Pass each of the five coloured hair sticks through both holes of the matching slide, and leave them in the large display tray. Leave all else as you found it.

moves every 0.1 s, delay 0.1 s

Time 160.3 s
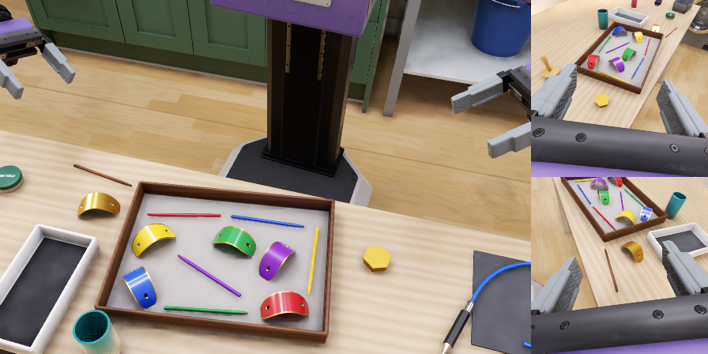C551 R405652427566539436446467423094e386622544 L571635383409533476479513597094e642638474

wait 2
R498500497501500502500
R495501493503500504500
R492501488505501507500
R491501482507501510500e496485478
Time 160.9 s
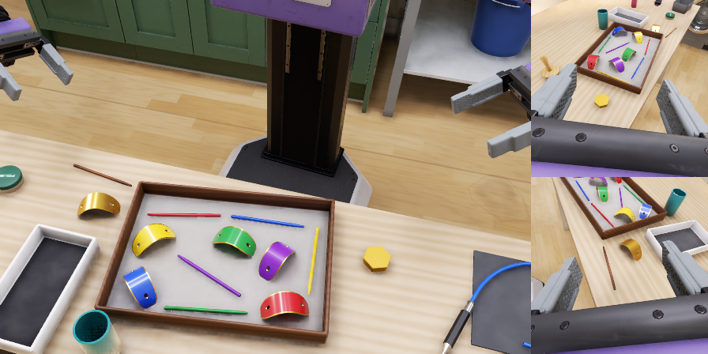C551 R404652426565543437447467422094e385621543 L571634383409533476479513597094e642638474

R491499474509501512500e497481470
R494499467510501514500e498478460
R498497458510502515500e500479452
R505496450509502516500e504480446
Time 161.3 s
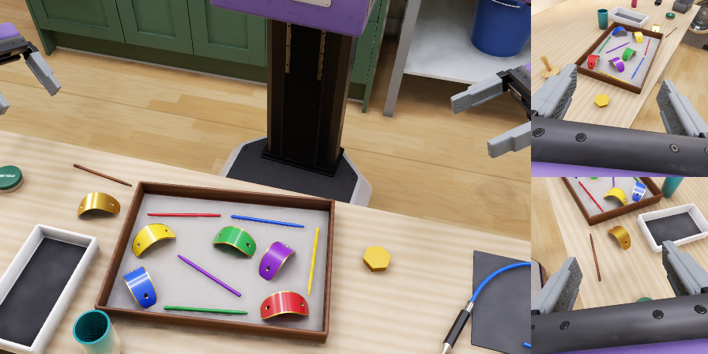C551 R401652416557559443451468419094e384614532 L571635383409533476479513597094e642638474

R516496443508502515500e508486439
R529496437506502513500e514490434
R543498433504502510500e520497430
R556501431503503507500e526505430
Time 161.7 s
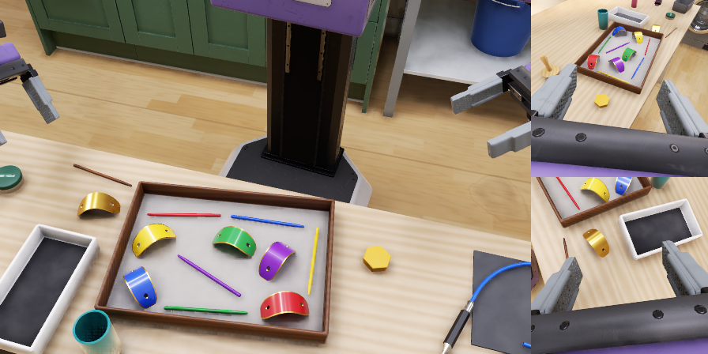C551 R408651395544573449455469416094e387608510 L571635383409533476479513597094e642638474

R568504434502503503500e532512430
R577507439502504499500e537520435
R583511446502504495500e541527442
R586514454503505492500e545529448
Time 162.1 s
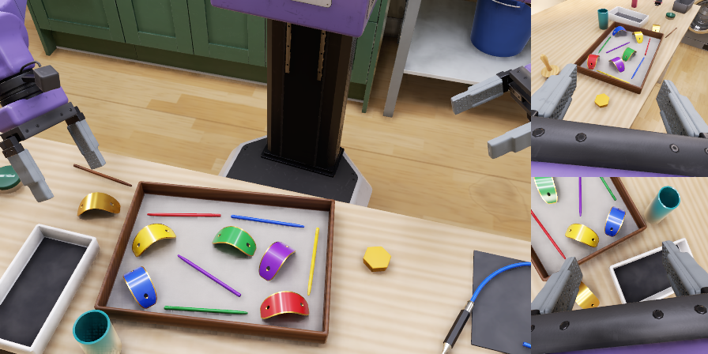C551 R433653371541577451453471417094e398612484 L571635383409533476479513597094e642638474

R586517463504506489500e546532455
R582518472505507488500e546532465
R575518480505507488500e542531473
R566518486505506488500e539528479
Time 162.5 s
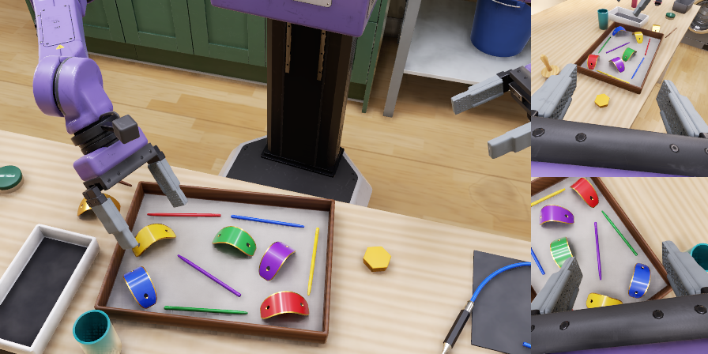C551 R464659358547574452444484419094e415623466 L571635383409533476479513597094e642638474

R556516491505505489500e534522484
R544514495505505491500e527517489
R532510498504504494500e520513493
R520506500503502496500
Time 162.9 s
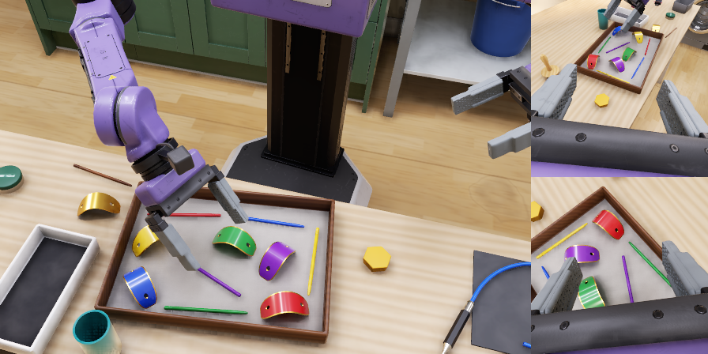C551 R483665354554571454438497422094e428631460 L571635383409533476479513597094e642638474

R509503500
hold
hold
hold
R499501499500500500460 L492491495498500503460
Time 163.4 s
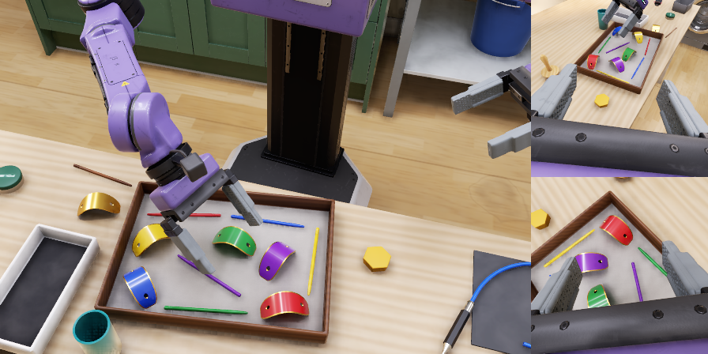C551 R487666354555570455437500422094e432633459 L571635383409533476479513597094e642638474

R499502499500500500460 L483482488496499506460
R499504497500500500460 L470472479495497510476
R498506497500500500473 L463467474494496512500
R498506497 L457466470494494514500
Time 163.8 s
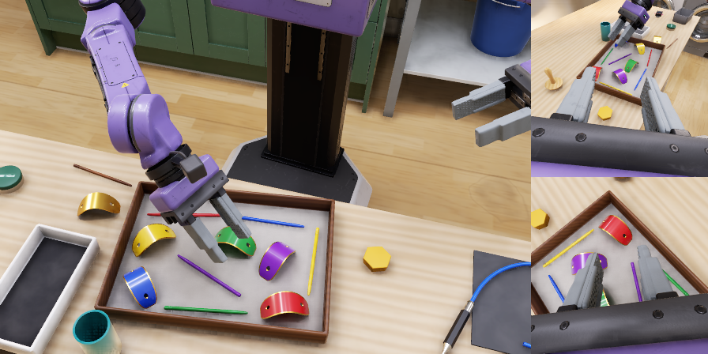C551 R487667354555570455437500422042e432633458 L565629379407526474477515596052e641636470

R499506497 L457469467494492514500
R499506497 L457475466496490513500
R499507498 L458482465497489512500
R498507498 L459491466500487510500
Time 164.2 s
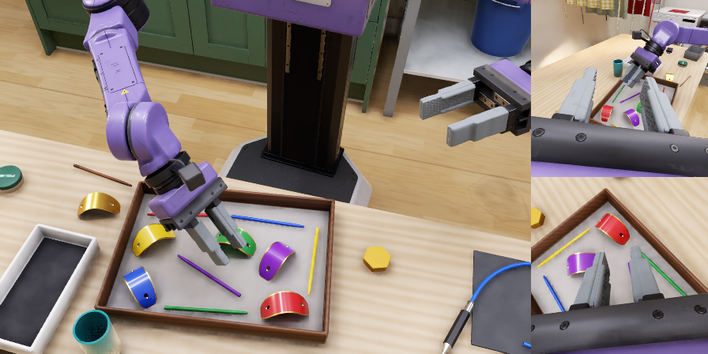C551 R487669352555570455437500422027e434634458 L549618367407509465467517593052e640630459

R499507498 L460499466502486508500
R499507498 L462508468504484505500
R499507498 L463518469505484503500
R499506498 L465528474507484500500
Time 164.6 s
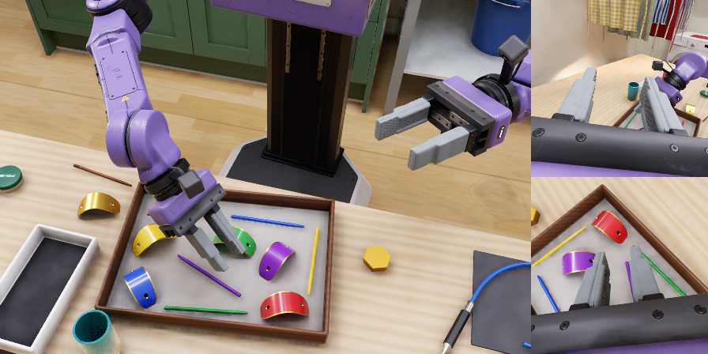C551 R486672352555570455437500422027e435635458 L534616355413500450451511586052e635620447

R500506498 L467537479510485498500
R499506498 L469543485512486495500
R500506499 L470548489513486494500e476501472
R499507499 L470553495513487491500e474496472
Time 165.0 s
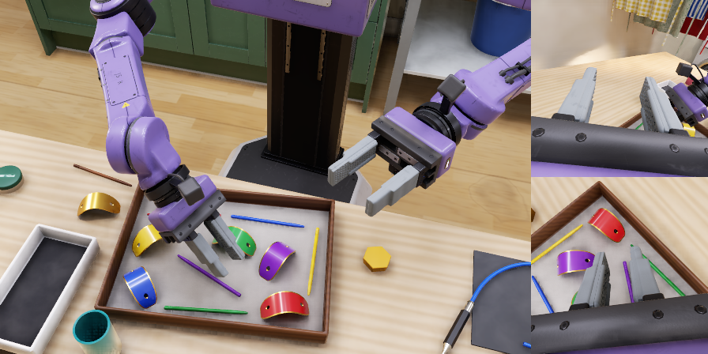C551 R486675351555570455437500422027e437636457 L521630346425510434434502575052e625620434

R499507499 L472556501514489490500e475495475
R499507498 L475559508515491488500
R500507499 L478559513516492488500
R499507499 L480558519516494487500
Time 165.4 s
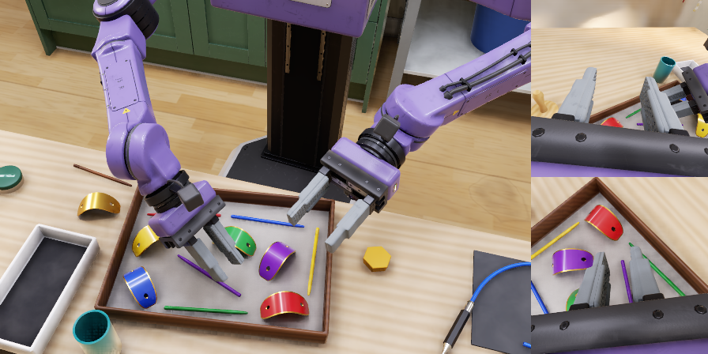C551 R485677350555570455437500422027e438637457 L512648346436528429425499567052e618618427

R499507499 L481556523516495486500
R499506498 L484552526515497487500
R500506499 L487547526514498488500
R500505499 L490537523511499490500
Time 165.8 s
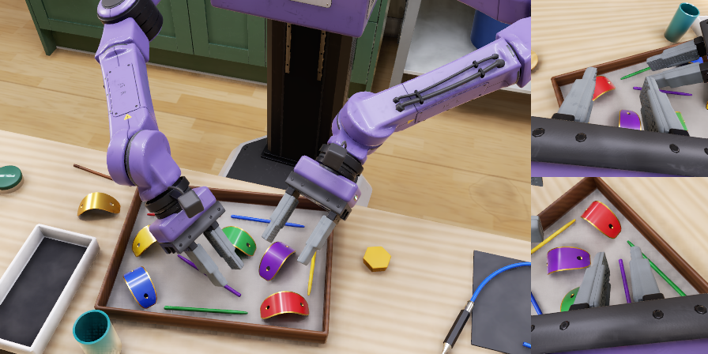C551 R485680350555570455437500422027e440637457 L504669354447552433421499561052e608616420

R500503500499501500500 L493527518509499492500
R499502500 L496515512505500495500
R499501500 L498507506
hold
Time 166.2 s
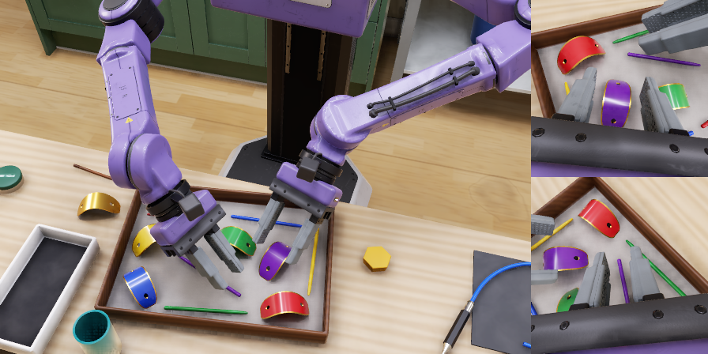C551 R485681349555570454436500423027e439638457 L502681361454565439420500560052e602615417

hold
hold
R501506501 L500504500
R502513502501499500500 L501509501
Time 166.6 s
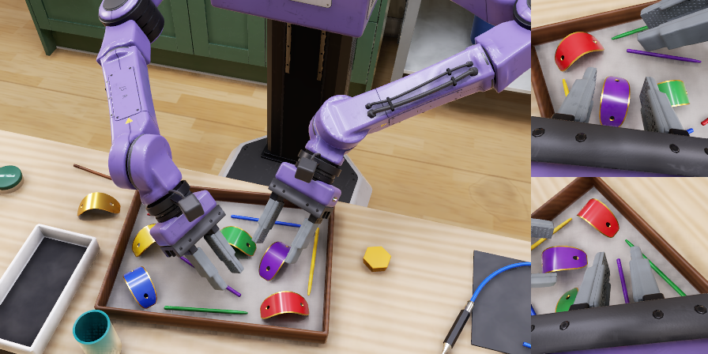C551 R485681349555570454436499423027e440638457 L502681361454565439420500560052e602615417

R502520502 L502514501
R502521501 L502515501
R500518500 L501512500
R500512500 L500508501
